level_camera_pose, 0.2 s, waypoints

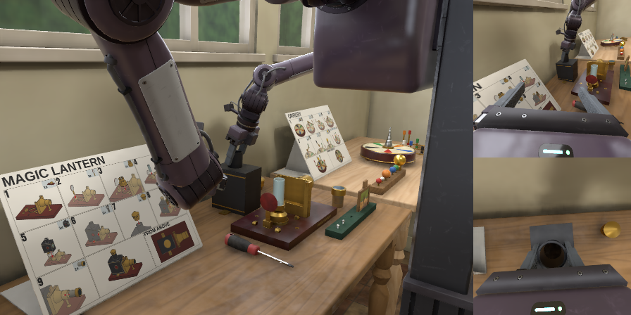R -3 326 1244, -30 93 21, 57 0 82, 48. L -86 239 808, -1 19 98, 96 26 -4, 110. Base. Camera 1292, 0 25 97, 100 -2 0
R499582561470593521557500582048 L479560452499519598596526496110 B500500500

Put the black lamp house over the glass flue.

R499573561471593521559500581038
